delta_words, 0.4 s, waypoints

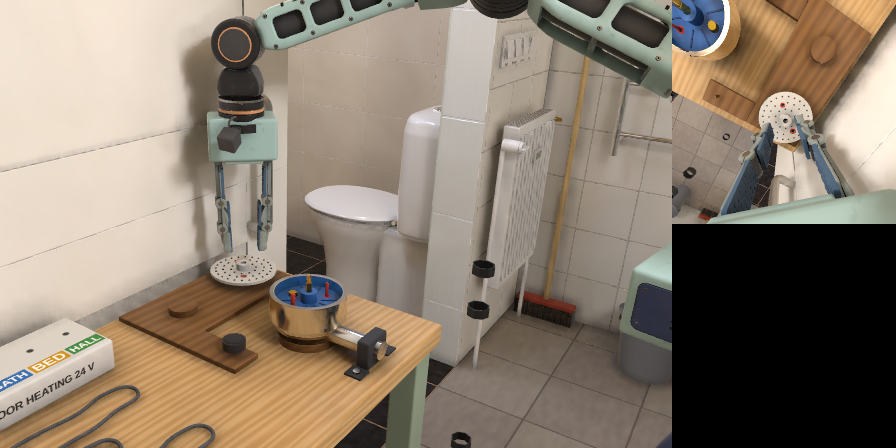R -123 378 905, 1 100 -1, -98 1 -20, 37. Camera 454, 1 36 93, 100 -4 0

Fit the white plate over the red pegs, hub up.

R left 2 down 30 tipaway 1 tipleft 1
